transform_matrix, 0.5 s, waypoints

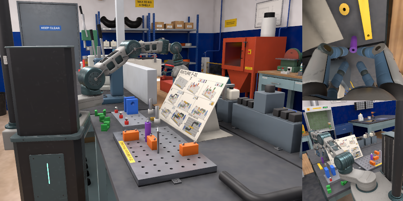R 364 -636 126, -6 -21 -98, 69 -71 11, 36, tips 0 -28 157, 28 0 157, 0 28 158, -28 0 158. Base. Camera -1099 -313 401, 97 -8 -22, -9 -100 -1
matrix: 0.719 0.692 -0.060 0.364 0.670 -0.714 -0.205 -0.636 -0.185 0.107 -0.977 0.126; gripper: 0.036; thumb: 0.000 -0.028 0.157; index: 0.028 0.000 0.157; middle: 0.000 0.028 0.158; ring: -0.028 0.000 0.158
base: 0.000 0.000 0.000

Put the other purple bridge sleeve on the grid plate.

matrix: 0.722 0.689 -0.066 0.363 0.666 -0.718 -0.201 -0.640 -0.186 0.101 -0.977 0.072; thumb: 0.000 -0.028 0.158; index: 0.028 0.000 0.158
